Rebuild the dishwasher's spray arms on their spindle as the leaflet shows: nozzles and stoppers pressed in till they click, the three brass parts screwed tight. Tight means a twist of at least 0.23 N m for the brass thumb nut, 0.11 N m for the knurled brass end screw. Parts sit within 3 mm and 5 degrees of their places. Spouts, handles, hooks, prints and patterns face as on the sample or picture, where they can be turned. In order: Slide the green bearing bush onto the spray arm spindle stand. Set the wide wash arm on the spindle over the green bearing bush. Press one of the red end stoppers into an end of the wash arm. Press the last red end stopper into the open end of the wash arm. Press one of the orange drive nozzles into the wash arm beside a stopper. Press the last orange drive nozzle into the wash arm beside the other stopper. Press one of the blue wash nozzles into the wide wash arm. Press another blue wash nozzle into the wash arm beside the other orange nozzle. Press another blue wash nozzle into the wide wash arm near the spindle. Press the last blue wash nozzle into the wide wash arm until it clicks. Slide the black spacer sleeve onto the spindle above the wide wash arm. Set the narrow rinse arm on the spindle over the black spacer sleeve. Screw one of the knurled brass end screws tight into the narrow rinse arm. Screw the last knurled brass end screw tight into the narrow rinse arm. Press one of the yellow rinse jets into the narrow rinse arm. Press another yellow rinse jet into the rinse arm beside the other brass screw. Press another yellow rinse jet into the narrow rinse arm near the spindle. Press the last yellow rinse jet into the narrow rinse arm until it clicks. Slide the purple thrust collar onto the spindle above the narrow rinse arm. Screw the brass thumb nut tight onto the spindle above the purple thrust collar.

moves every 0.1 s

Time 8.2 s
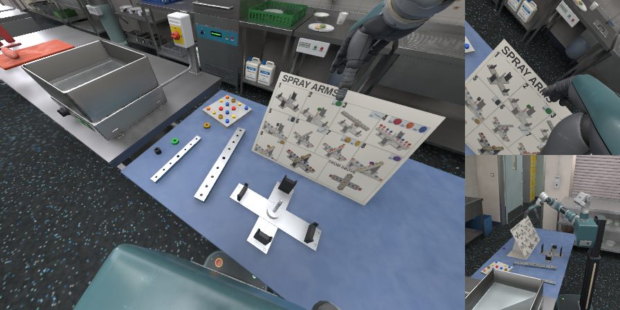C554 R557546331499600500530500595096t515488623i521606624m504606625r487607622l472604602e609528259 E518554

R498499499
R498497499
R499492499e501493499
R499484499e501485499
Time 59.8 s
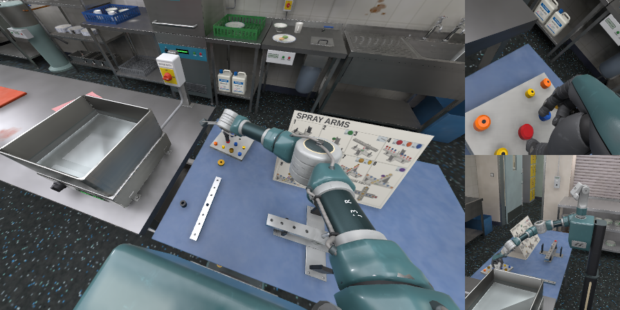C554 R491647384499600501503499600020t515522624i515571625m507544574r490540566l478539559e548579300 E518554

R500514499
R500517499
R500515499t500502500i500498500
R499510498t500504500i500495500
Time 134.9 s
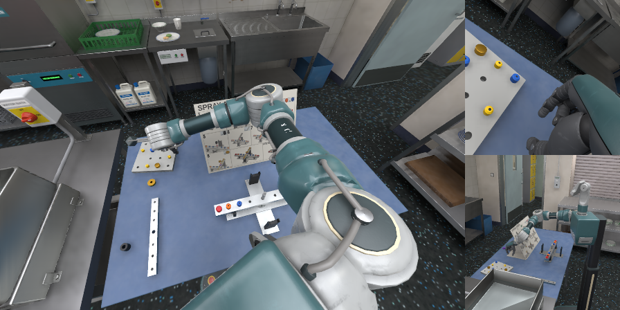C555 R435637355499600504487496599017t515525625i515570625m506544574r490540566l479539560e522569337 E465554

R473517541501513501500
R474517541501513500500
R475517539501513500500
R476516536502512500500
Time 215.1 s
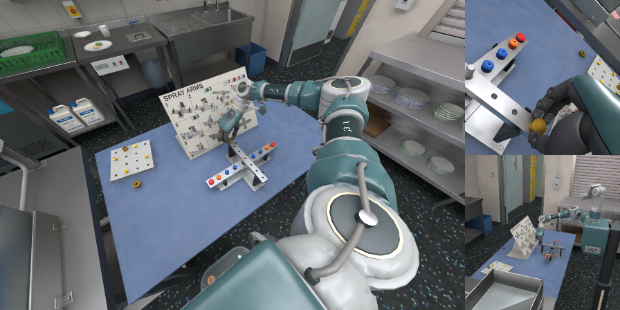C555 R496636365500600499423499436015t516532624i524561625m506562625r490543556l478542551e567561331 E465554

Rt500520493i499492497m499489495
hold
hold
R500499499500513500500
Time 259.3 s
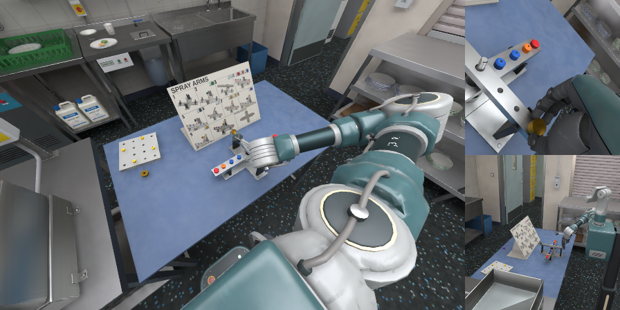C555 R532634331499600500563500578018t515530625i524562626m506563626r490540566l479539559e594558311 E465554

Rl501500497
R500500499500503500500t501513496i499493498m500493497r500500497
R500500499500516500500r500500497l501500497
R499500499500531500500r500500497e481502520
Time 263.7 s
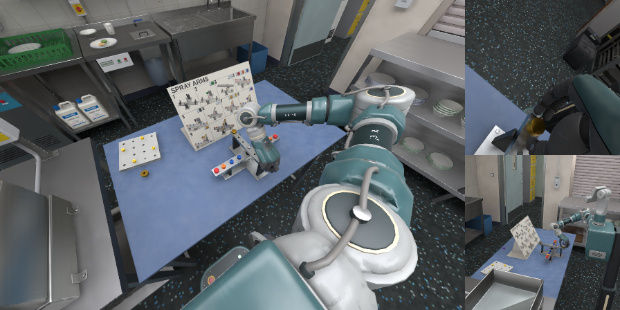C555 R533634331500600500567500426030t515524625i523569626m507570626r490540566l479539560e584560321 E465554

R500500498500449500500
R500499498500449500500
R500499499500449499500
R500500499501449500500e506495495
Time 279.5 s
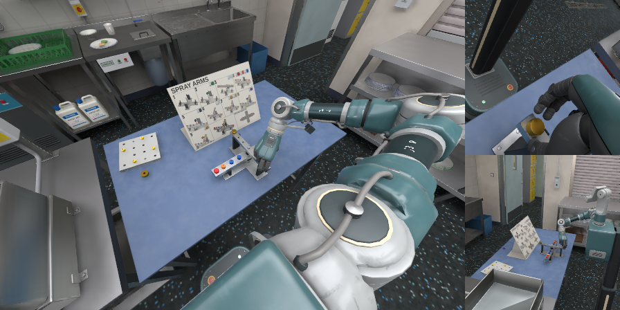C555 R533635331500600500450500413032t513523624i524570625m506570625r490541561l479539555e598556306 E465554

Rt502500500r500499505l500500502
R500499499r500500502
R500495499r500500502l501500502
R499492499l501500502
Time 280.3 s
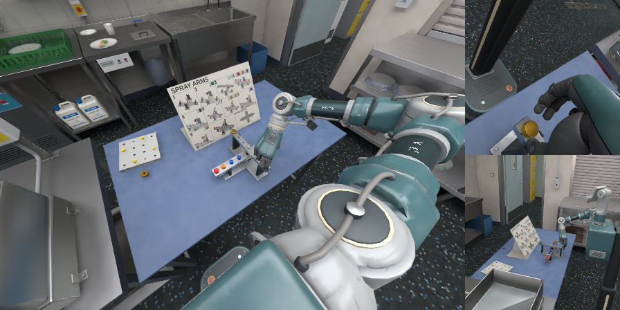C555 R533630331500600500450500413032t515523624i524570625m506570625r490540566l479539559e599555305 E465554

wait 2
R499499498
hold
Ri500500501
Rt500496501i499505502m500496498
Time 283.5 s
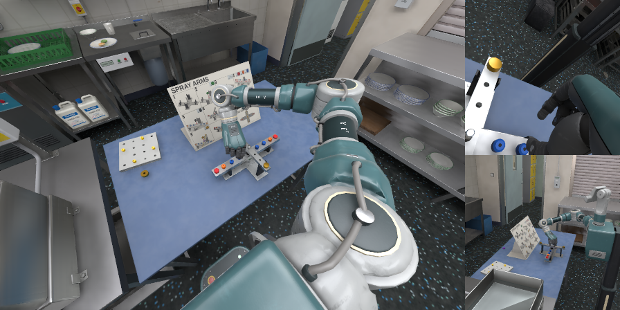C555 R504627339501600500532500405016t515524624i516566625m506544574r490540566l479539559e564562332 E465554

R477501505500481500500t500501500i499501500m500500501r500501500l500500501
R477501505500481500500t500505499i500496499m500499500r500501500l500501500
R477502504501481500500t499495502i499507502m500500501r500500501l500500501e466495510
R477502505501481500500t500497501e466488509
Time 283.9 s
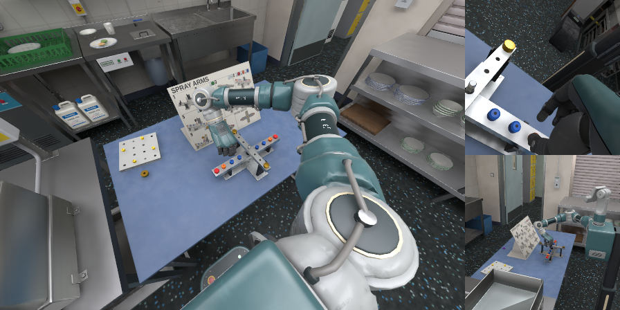C555 R494628342501600500560499420010t515528624i515564625m506543574r490540566l479539559e551563336 E465554

R477501505501481500500e465481508
R477502505500481500500e464481506
R476502505500481500500e464482504
R477502505500480500500e465486503
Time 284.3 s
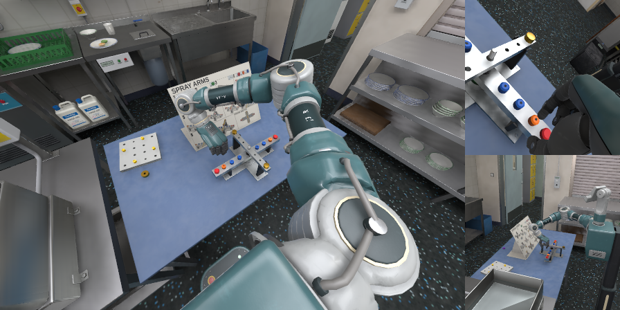C555 R484630345501600500580499439014t515526624i515567625m506544574r490540566l478539560e536555339 E465554

R477502505501480500500e468491500
R477502505501481500500
R477502505500481500500
R477502505500481500500
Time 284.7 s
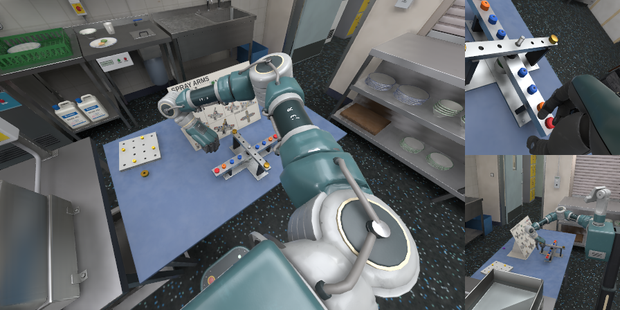C555 R475630348501600500593499464014t515526624i515567625m506544574r490540566l478539560e524553339 E465554

R477503505501481500500e471491495
R477503505501481500500e471491495
R477501505501481500500e475497495
R478503505500481500500e477502495
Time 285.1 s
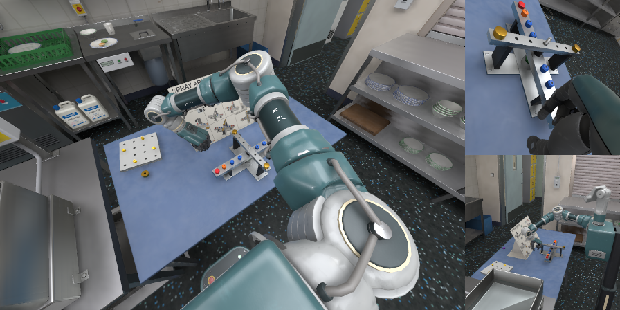C555 R465632350501600501600499491014t515526624i515567625m506544574r490540566l478539560e512551337 E465554

R478505505500480500500e478502494
R477503505500480500500
R477503504501481500500
R477503504501481500500
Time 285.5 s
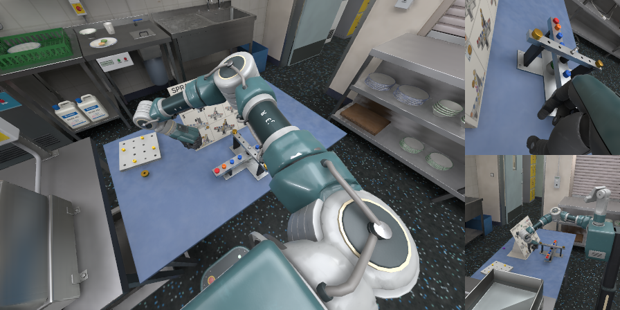C555 R456633353501600501598499519014t515526624i515567625m506544574r490540566l478539560e504551334 E465554

R478504505501481500500
R478504505500481500500
R477504505500481501500
R477504505501480501500
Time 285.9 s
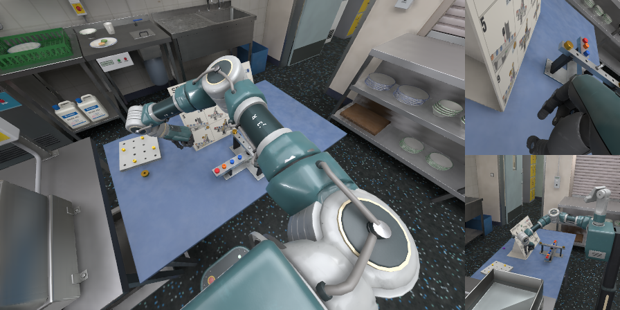C555 R447635355501600500591499542014t515526624i515567625m506544574r490540566l478539560e497552332 E465554

R477504504501480500500e489507495
R478504505501481500500
R478504505500481500500
R478504505500481500500
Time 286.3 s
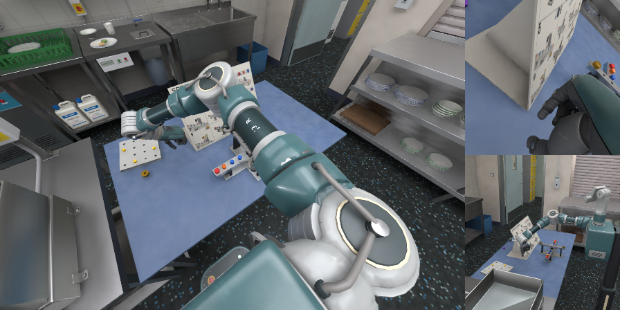C555 R437638358500600501573499569014t515526624i515567625m506544574r490540566l478539560e493554330 E465554

R477505504501481500500
R477505504501481501500
R478505504500481501500
R478504505500481500500e497512497
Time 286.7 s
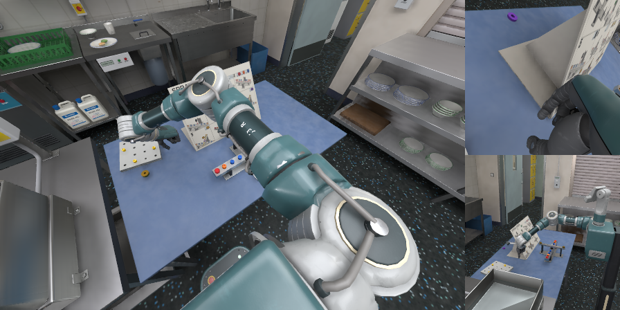C555 R427640360500600501551500586014t515526624i515567625m506544574r490540566l478539560e489555328 E465554

R479504505501482500500
R487503502501488500500
R495500500
hold
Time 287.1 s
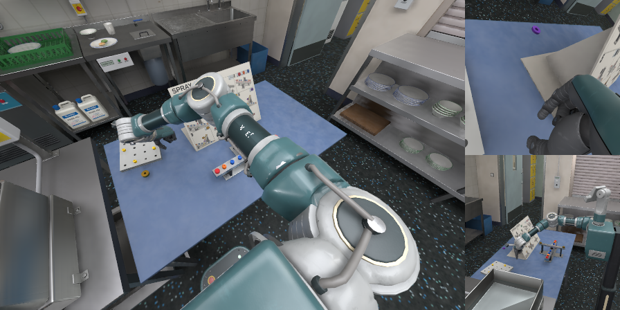C555 R423642362500600501539499592014t515526624i515567625m506544574r490540566l478539560e489558327 E465554

hold
R492502501500492500500
R482504504500484500500
R477506505500481500500
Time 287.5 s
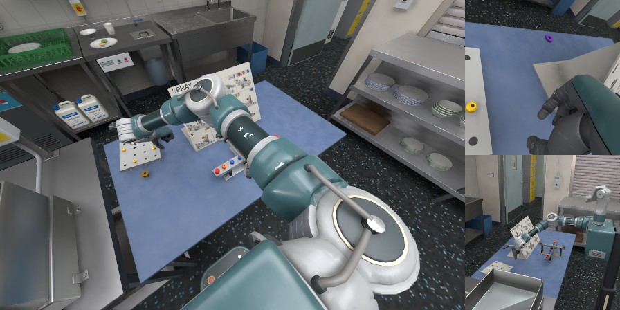C555 R418643363500600501525499597014t515526624i515567625m506544574r490540566l478539560e488559327 E465554

R478505505500481501500
R478505504500481501500
R478505504501481501500
R477505505501481500500
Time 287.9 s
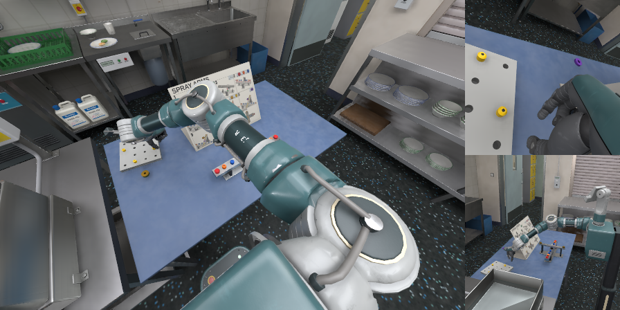C555 R408645365499600501498499600014t515526624i515567625m506544574r490540566l478539560e485561325 E465554

R478506505501481500500
R479505504500481501500
R481505504500483501500
R485504503501487501500
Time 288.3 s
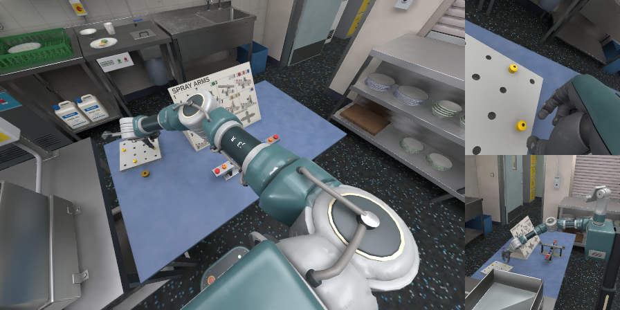C555 R400648368499600500472500596014t515526624i515567625m506544574r490540566l478539560e483566322 E465554

R489503501501490500500
hold
hold
R500499499500500501500
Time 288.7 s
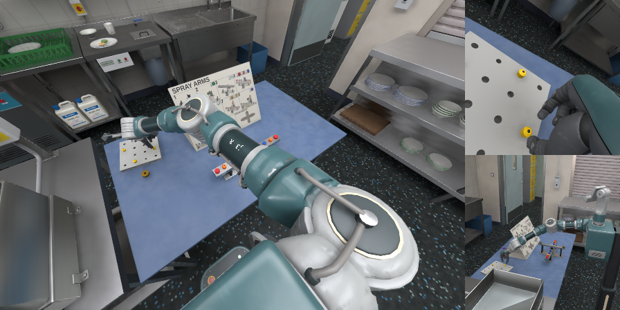C555 R398649368499600500466499594014t515526624i515567625m506544574r490540566l478539560e481568321 E465554

hold
R501499498
hold
hold
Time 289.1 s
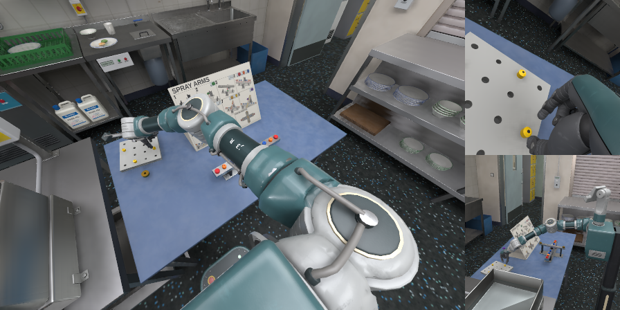C555 R398649368498600500466499594014t515526624i515567625m506544574r490540566l478539560e482567321 E465554

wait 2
R500506498
R501514498500500499500
R501518497
R500516498t500503500i500497500
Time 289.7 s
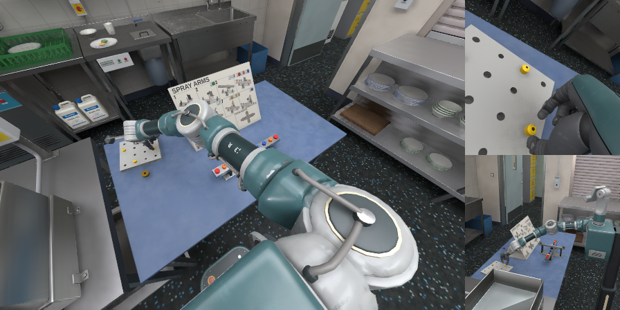C555 R398654368499600500466500594014t515526624i515567625m506544574r490540566l478539560e480571319 E465554

R500510498t500506500i500495500e497515494
R501505498i500495500e500511497
Rt500505500i501495500e500505498
Rt500504500i501495500
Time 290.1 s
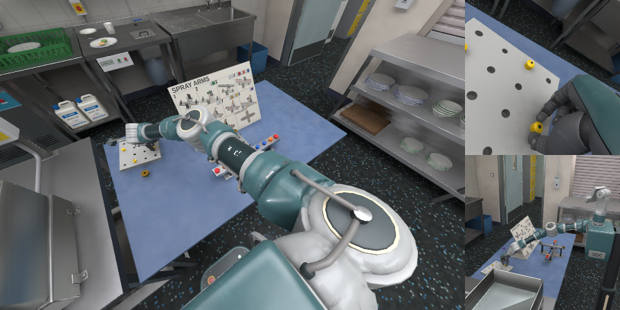C555 R398656368499600500466500594006t515531624i515562625m506544574r490540566l478539560e480574318 E465554

Rt500504500i501495500
Rt500502499i500497499
Rt500506498i500494498m500500498r500500498l501500499
Rt501511496i501490496m500500497r500500497l501500497
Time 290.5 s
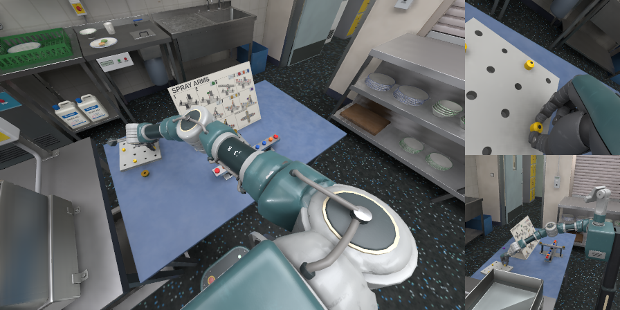C555 R398656368499600500466499594004t515533624i516559626m506544574r490540566l479539559e480574318 E465554

Rt501512496i502490496m500500497
Ri502489496m500500497r500500497l501500497
Rm500500497r500500497
Rm500500497l500500498
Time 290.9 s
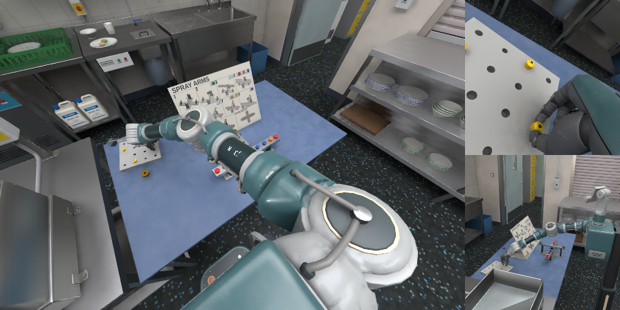C555 R398656368499600500466499594003t515534624i516559625m506544570r490540562l479539556e480574318 E465554

R501498498t501511497m500500497r500500497l500500498
hold
Rm500500497r500501497l500501498
R501499498
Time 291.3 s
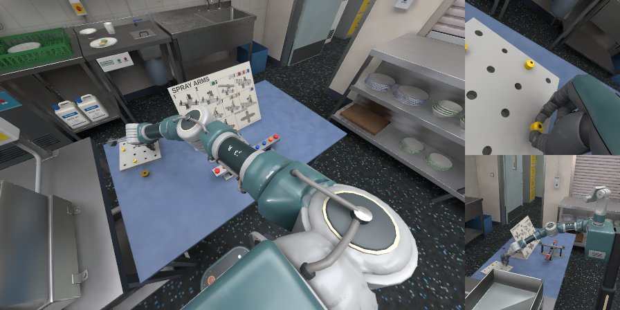C555 R398656368499600500466499594003t515534624i516559625m506544567r490540559l479540554e480574318 E465554

Rm500500497l500501498
Rm500500497r499501498
R501497498
R501494498
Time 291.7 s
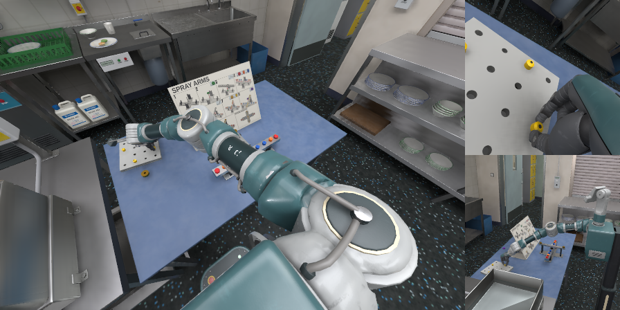C555 R398656368499600500466499594003t515534624i516559625m507544563r490541557l478541552e480573319 E465554

R501489499m500501499r500502499l500501499
R500485498
R506482496500501500500
R516483493500503500500
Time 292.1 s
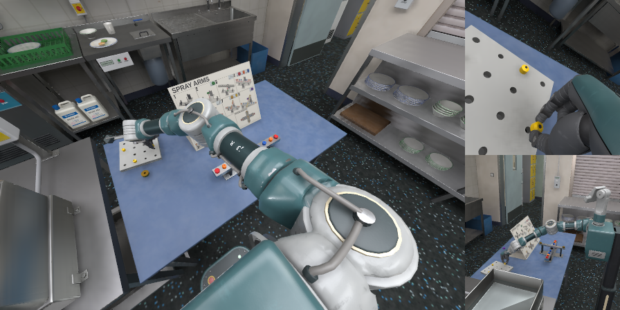C555 R399650368499600500467499594003t515534624i516559625m507545562r490543556l478542551e483569322 E465554

R530483492500505500500
R541484489500506500500
R549484488500507500500
R553486489500508499500
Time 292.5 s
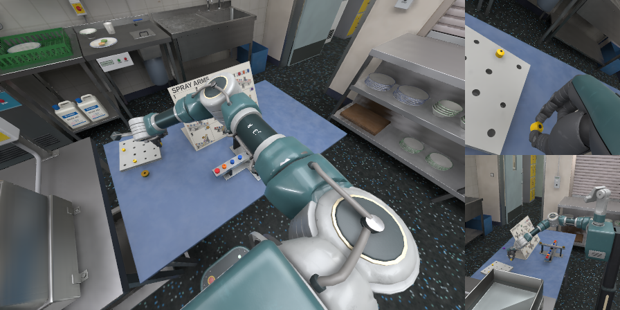C555 R414643364498600501474498597003t515534624i516559625m507545562r490543556l478542551e497559332 E465554

R553487491499508499500
R553488493499508499500
R554489495500508500500
R554489497500507500500
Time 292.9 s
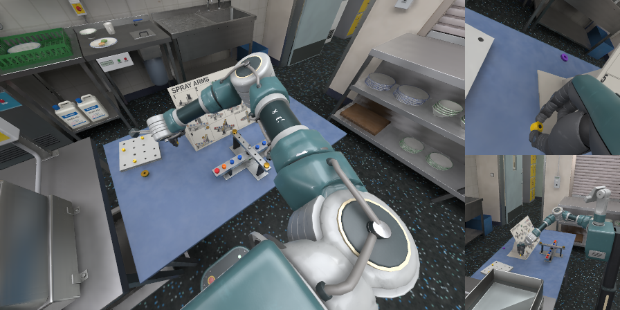C555 R436638362498600502486498599003t515534624i516559625m507545562r490543556l478542551e516551338 E465554

R554489499499507499500
R554489501499508499500
R554489503500508499500
R553489504500507499500
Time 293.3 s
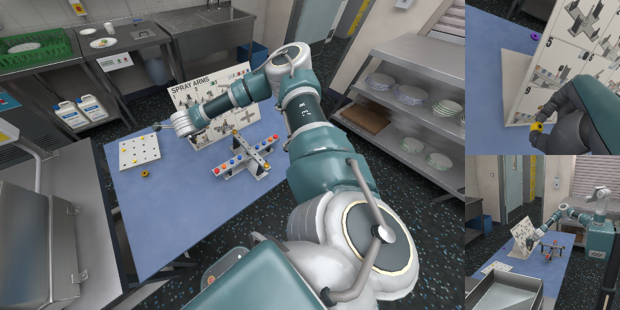C555 R459633363498600502496498600003t515534624i516559625m507545562r490543556l478542551e535547339 E465554

R553490505500507499500
R553490506500507500500
R553490507500507500500
R553490507500507500500
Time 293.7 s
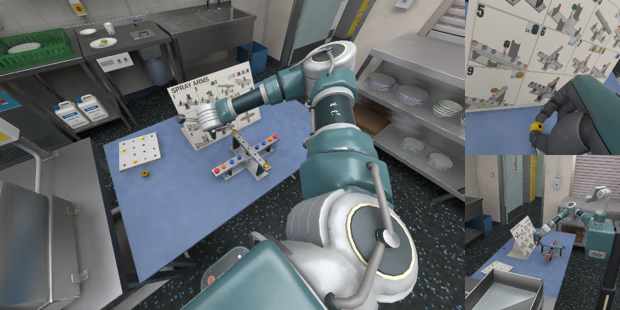C555 R481629366498600502506498600003t515534624i516559625m507545562r490543556l478542551e556546335 E465554

R551491506500507499500e549506482
R549491506500506499500e548511479
R542492504500505499500e540508480
R531494502500504500500
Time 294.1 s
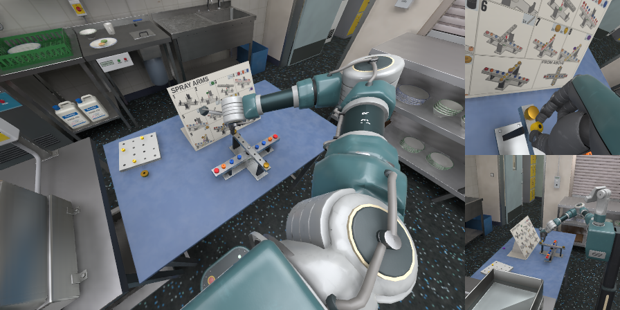C555 R501626370499600502515498599003t515534624i516559625m507545562r490543556l478542551e574549327 E465554

R518496500500503500500
hold
R501499499
hold
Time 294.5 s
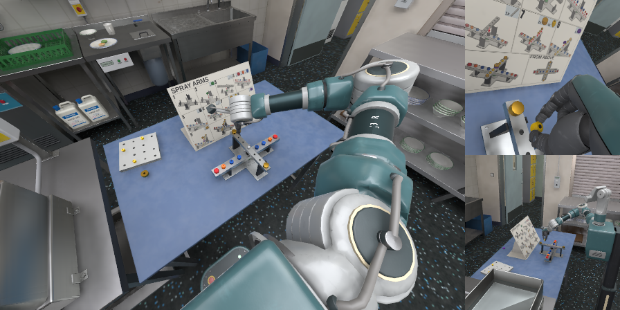C555 R505625370499600502518498598003t515534624i516559625m507545562r490543556l478542551e578549325 E465554

hold
R499505499501500499500
R498511499502500499500t502511497
R498515499
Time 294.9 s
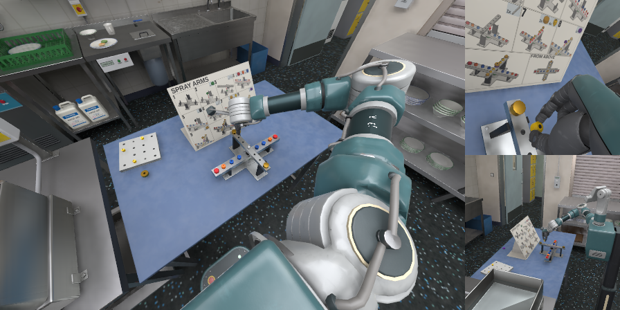C555 R505626370500600503518498598003t515534624i516559625m507545562r490543556l478542551e577550326 E465554

R499515499501500500500
R499512498
R499509498
R500507498
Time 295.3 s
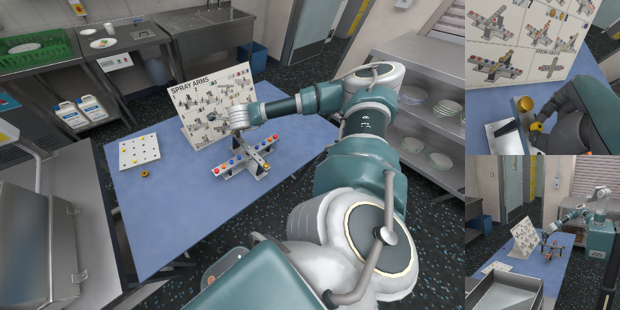C555 R505632370500600504518497598003t516534624i516559625m507545562r490543556l478542551e575551327 E465554

R500506499
R500503499
hold
hold
Rt501509498i501492498
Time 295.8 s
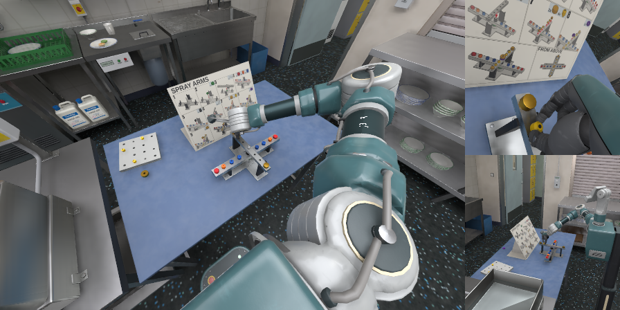C555 R505635370500600504518496598003t516534624i516559625m507545562r490543556l478542551e575552327 E465554

Rt500503499i500497499
Rt500499500i500501500
Rt500498500
Rt500498500i500502500
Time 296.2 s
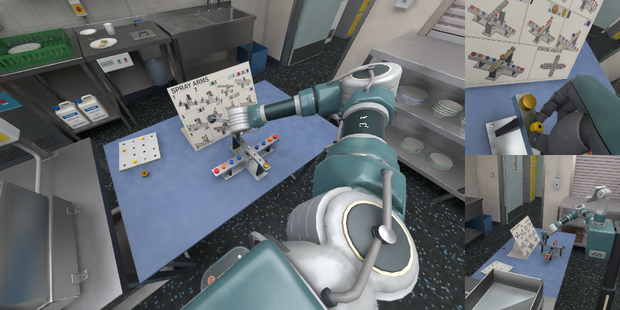C555 R505635370500600504518496598006t515532624i516561625m507545562r490543556l478542551e575552327 E465554

Rt500498500i500502500
Rt501497500i500503500
Rt500498500m500500502r500499502l500499501
Rt500498500m500498507r500498506l501498506
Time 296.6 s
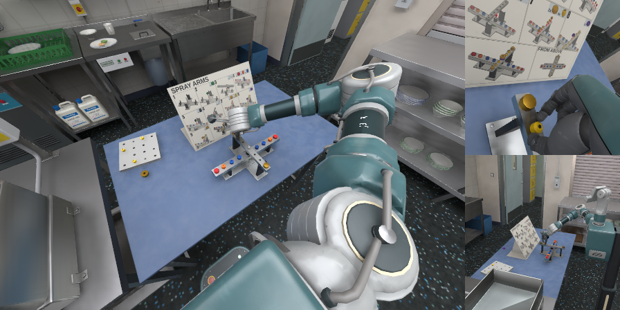C555 R505635370500600504518496598010t516529624i516563625m507545563r490543556l478541551e575552327 E465554

Ri499501500m500499505r500499505l500499504
Ri499501500m500499507r500499503l500499503
R500495498m500500505r500498504l500500502
R500491498499500500500m500500505
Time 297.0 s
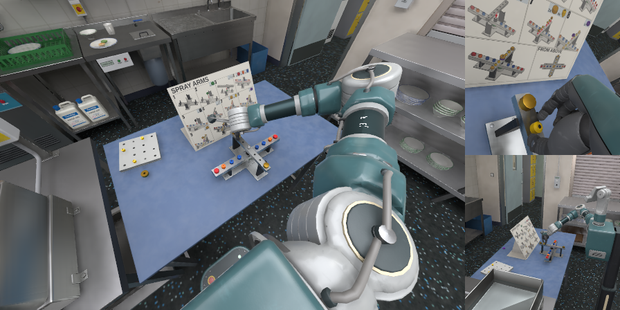C555 R505634370500600504518497598011t516529624i515565625m507543571r490541562l478540556e575552327 E465554

R500490499
R500493499499500501500t499503500i500497500m499500502r500501502l501499503
R500496498t499505500i500495500r500501502
R500497498i501494500
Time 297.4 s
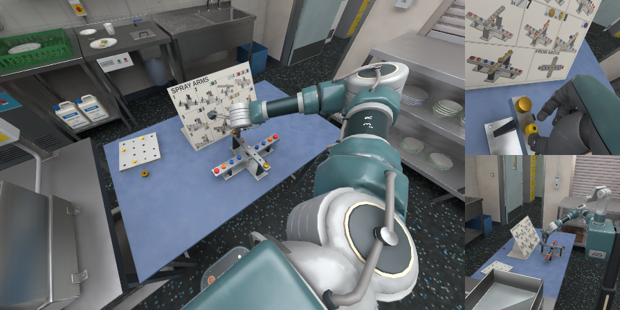C555 R505631370499600502518498598007t515531624i515563626m506543574r490540565l479539559e577551326 E465554

Rt500505500i501494500
R500499499t500505500i500494500
Ri500494500
R500500499t500505500i501494500
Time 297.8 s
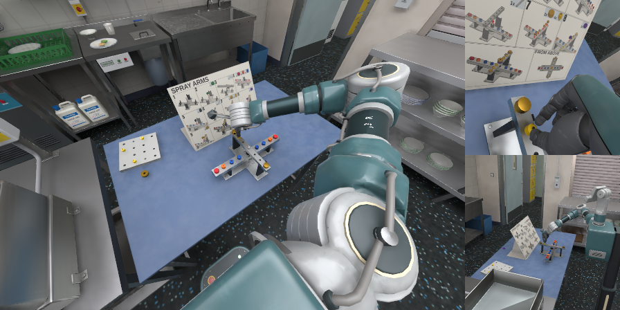C555 R505631370499600502518498598000t515537624i516556626m506543574r490540566l479539559e577551326 E465554

R500504498t500505500i501495500
R501508498t500505500
R502510498t500503499i500495499
R502511498t501507497i501491497m501500499r500500498l500501499
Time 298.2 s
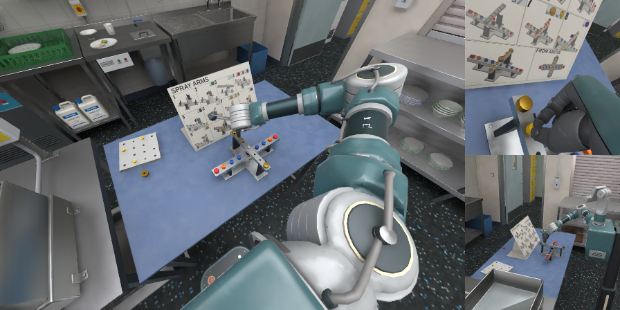C555 R505633371499600503518498598000t515540625i517552626m506543574r490540566l479539559e577552326 E465554

R503514498t501512495i502487495m501500497r500500497l501500497
R504517498t502512496i502489496l501500497
Rt501510497i501492497m500500497r500500497l501500497
R504517497m500500497r500500497
